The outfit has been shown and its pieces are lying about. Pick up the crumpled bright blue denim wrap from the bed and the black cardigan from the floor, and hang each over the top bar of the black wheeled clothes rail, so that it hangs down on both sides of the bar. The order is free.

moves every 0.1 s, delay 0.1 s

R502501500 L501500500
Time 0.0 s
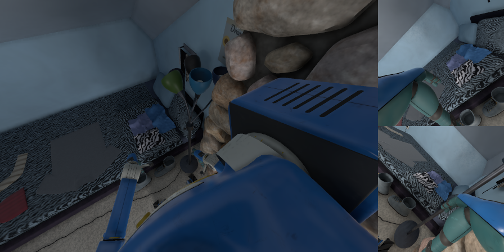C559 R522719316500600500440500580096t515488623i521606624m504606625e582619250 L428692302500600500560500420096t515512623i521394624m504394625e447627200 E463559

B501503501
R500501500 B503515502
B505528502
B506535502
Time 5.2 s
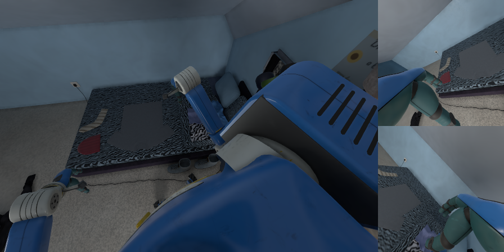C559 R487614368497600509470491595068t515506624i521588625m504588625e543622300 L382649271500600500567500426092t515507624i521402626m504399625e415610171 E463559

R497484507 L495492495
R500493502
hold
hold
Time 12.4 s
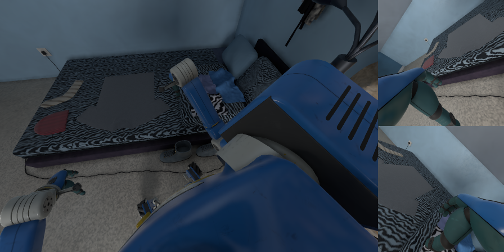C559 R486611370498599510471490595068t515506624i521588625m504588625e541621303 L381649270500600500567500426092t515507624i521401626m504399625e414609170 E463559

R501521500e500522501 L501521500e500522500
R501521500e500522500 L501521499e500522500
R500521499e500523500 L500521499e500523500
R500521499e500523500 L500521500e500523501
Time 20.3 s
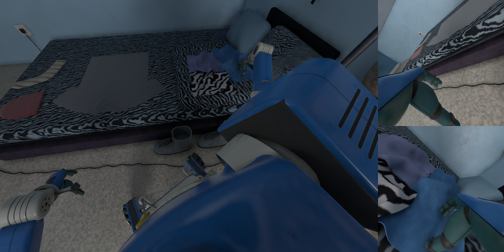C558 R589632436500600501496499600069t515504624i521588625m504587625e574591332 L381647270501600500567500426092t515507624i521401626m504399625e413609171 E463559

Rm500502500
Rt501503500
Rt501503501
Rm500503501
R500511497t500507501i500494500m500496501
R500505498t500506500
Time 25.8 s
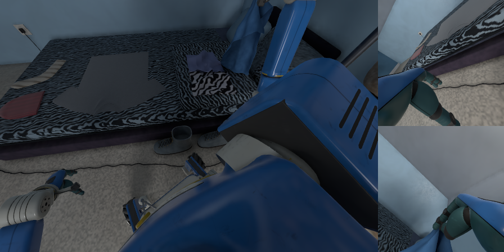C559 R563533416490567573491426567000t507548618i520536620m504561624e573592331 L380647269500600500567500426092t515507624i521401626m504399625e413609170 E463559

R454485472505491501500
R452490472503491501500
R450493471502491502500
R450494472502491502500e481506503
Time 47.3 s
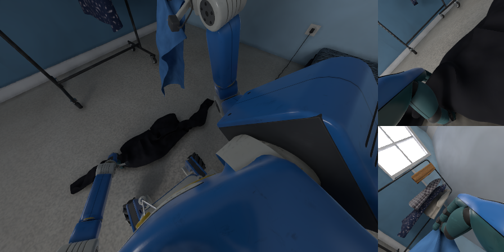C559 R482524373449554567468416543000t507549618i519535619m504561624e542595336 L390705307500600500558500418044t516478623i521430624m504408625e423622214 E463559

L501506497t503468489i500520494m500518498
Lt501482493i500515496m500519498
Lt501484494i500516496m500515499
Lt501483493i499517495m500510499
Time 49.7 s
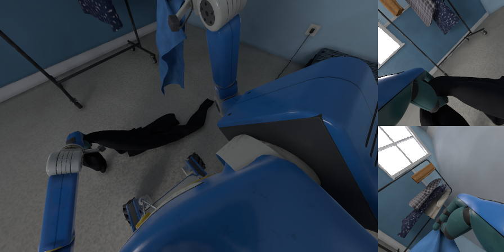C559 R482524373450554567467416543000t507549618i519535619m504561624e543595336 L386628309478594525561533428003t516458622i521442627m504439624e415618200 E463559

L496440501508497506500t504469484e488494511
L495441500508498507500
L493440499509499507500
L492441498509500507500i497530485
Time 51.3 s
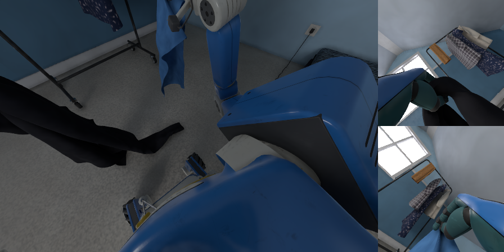C559 R482524373450554567467416543000t507549618i519535619m504561624e543595336 L370540304451557566534582455002t517457622i523442627m505438625e392599211 E463559

L496443481508500506500
L497444479508500506500
L498444479508500506500
L498444478507500505500
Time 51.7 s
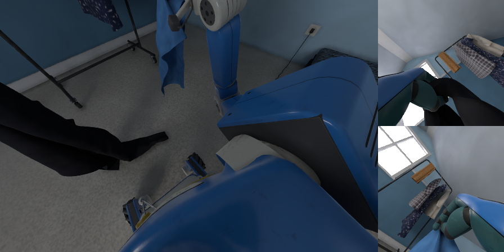C559 R482524373450554567467416543000t507549618i519535619m504561624e543595336 L368515296446544572526590464002t517457622i523442627m505438625e383586213 E463559

L499444478507500505500
L499443478508500505500
L498444478508500506500
L498448479507500505500
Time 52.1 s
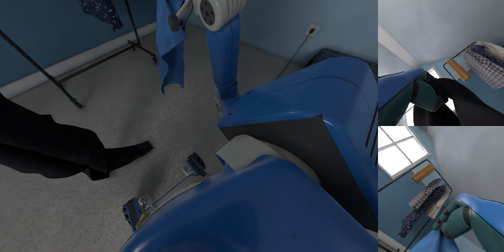C559 R482524373450554567467416543000t507549618i519535619m504561624e543595336 L367493288444534576520594473002t517457622i523442627m505438625e377574215 E463559

L499452481506500505500
L500459484506500504500
L500467487505500503500
L499478491503500502500
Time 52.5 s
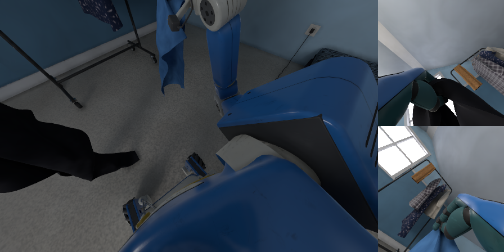C559 R482524373450554567467416543000t507549618i519535619m504561624e543595336 L366478282443526578515597479002t517457622i523442627m505438625e375566216 E463559

L500488495
hold
hold
hold
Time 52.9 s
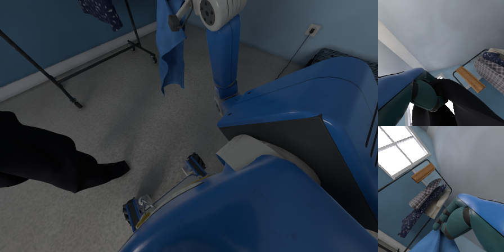C559 R482524373450554567467416543000t507549618i519535619m504561624e543595336 L366474281442524578514597480002t517457622i523442627m505438625e374562216 E463559

hold
hold
E509488
E529462
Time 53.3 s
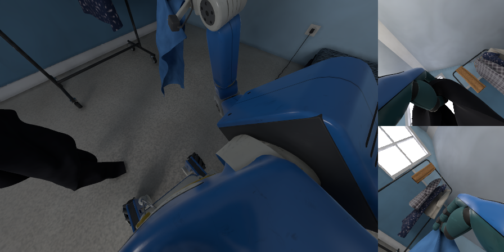C559 R482524373450554567467416543000t507549618i519535619m504561624e543595336 L366474281442524578514597480002t517457622i523442627m505438625e374562216 E463558

E556427
E581395
E596376
L501498499501500500500 E598375
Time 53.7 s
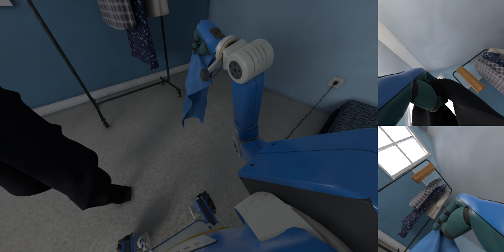C538 R522531368470554579481416551000t507549618i519535619m504561624e570602316 L385482312466524591508597477002t517457622i523442627m505438625e375570248 E479537

E585391
E559424
hold
hold
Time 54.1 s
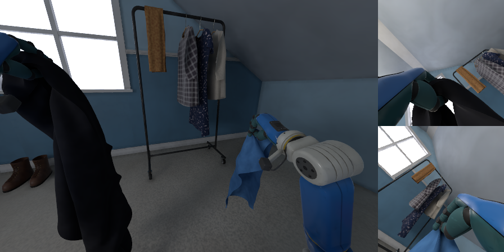C517 R560540354494554584496416554000t507549618i519535619m504561624e592611291 L413490340493524597502597476002t517457622i523442627m505438625e385579280 E495516

hold
hold
hold
L501497498
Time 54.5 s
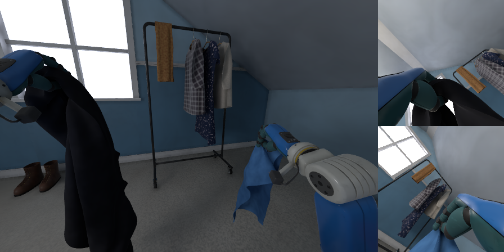C514 R564541353496554584497416554000t507549618i519535619m504561624e594612288 L416491342496524597501597476002t517457622i523442627m505438625e387580284 E497514

hold
hold
hold
R500496499 L500495499
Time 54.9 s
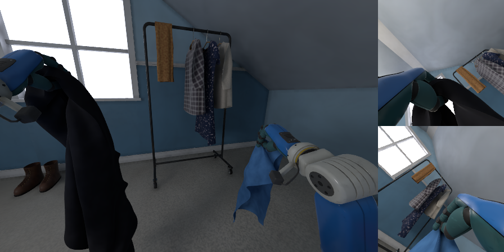C514 R564541353496554584497416554000t507549618i519535619m504561624e594612288 L416491342496524597501597476002t517457622i523442627m505438625e387580284 E497514

R500492499e500494500 L500492499e499494499
R501488499e500490499 L501488498e499490499
R501485498e500487498 L501484498e500487499
R501483498e500485499 L501482498e501485500
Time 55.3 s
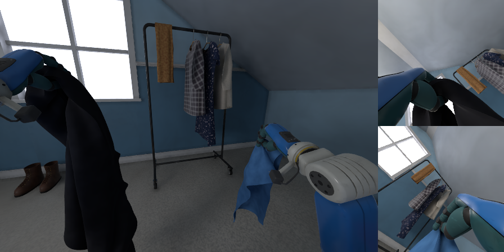C514 R564540353496554584497416554000t507549618i519535619m504561624e594612288 L416491342496524597501597476002t517457622i523442627m505438625e387579283 E497514

R500479499e500481500 L500478499e501481501
R500476499e500478501 L501475498e501478501
R501473499e500475503 L501471498e501474502
R501472499e500474503 L501471498e500474502
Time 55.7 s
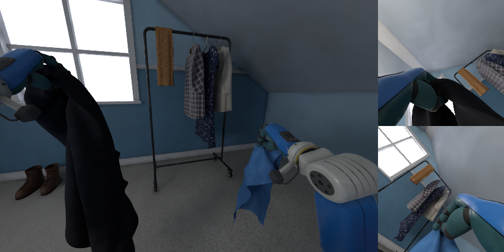C514 R564540352496554584497416554000t507549618i519535619m504561624e594613289 L416490342496524597501597476002t517457622i523442627m505438625e387580284 E497514

R501473499e500475502 L500473498e500476501
R500474499e500476501 L500474499e500477501
R500476499e500478500 L501475499e501478501
R500476499e500478500 L501475498e501478501
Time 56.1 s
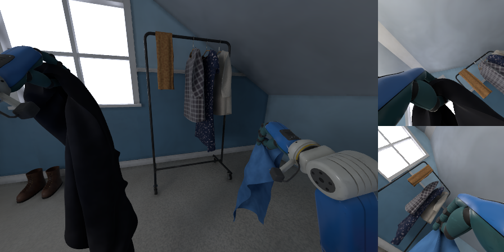C514 R564539353496554584497416554000t507549618i519535619m504561624e594610290 L416489342496524597501597476002t517457622i523442627m505438625e387577284 E497514

R501478498e500480498 L501477498e501481500
R501477498e499479499 L500477498e500480500
R501476499e499478500 L501475499e500478500
R500476499e500478500 L501475498e500478500
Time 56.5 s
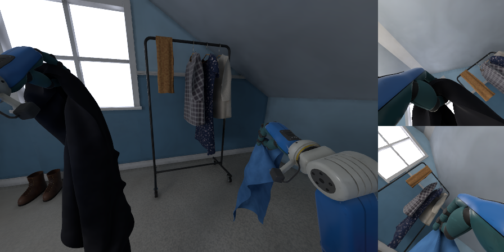C514 R564539352496554584497416554000t507549618i519535619m504561624e594612289 L416490342496524597501597476002t517457622i523442627m505438625e387579284 E497514

R500475499e500477500 L501474498e501477501
R501476498e500478499 L500475498e501479501
R501476498e500479499 L501476498e501479500
R501476499e500478500 L501475498e500478500
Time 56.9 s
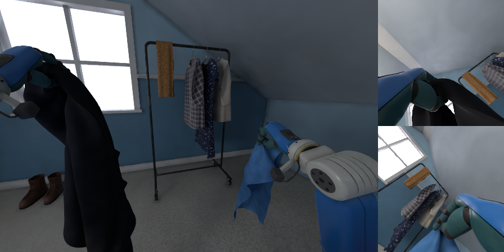C514 R564539352496554584497416554000t507549618i519535619m504561624e594611290 L416489342496524597501597476002t517457622i523442627m505438625e387579284 E497514

R500476499e500478501 L501475498e500478501
R500478499e500480500 L500476498e501480501
R500478498e500480499 L501478499e501481501
R501478499e499479499 L501477499e501480500
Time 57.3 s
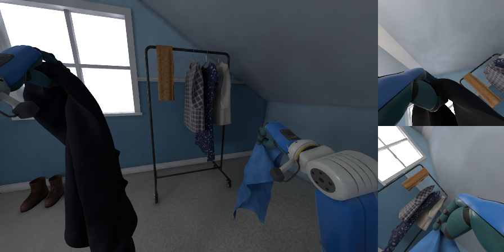C514 R564539352496554584497416554000t507549618i519535619m504561624e594611290 L416489342496524597501597476002t517457622i523442627m505438625e387579284 E497514

R501477499e499479499 L501476498e500479500
R501475499e500477500 L500474498e500477500
R501475498e500477500 L500474498e501477501
R500476498e500478500 L501475498e501478501
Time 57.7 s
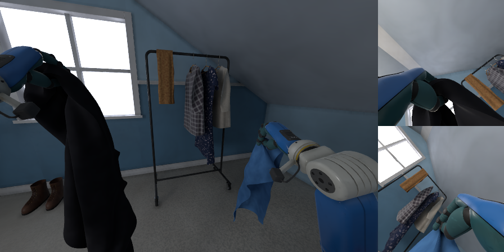C514 R564539352496554584497416554000t507549618i519535619m504561624e594610289 L416489342496524597501597476002t517457622i523442627m505438625e387578284 E497514

R501477498e500479499 L501477498e501480501
R501476499e500477500 L501475498e500478500
R501476499e500478500 L501475498e501478500
R500475499e499477501 L501474498e501477501
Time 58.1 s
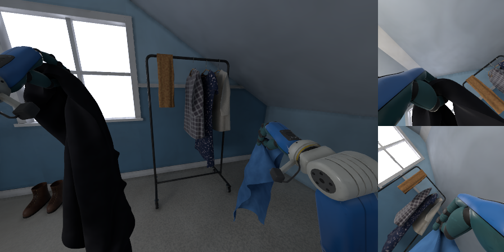C514 R564539352496554584497416554000t507549618i519534619m504561624e594612289 L416489342496524597501597476002t517457622i523442627m505438625e387579284 E497514

R500477498e499479499 L501476498e501479501
R501476498e500478499 L501476498e501479500
R501476498e500478499 L501476498e500479500
R501474499e500477501 L501474498e500477501
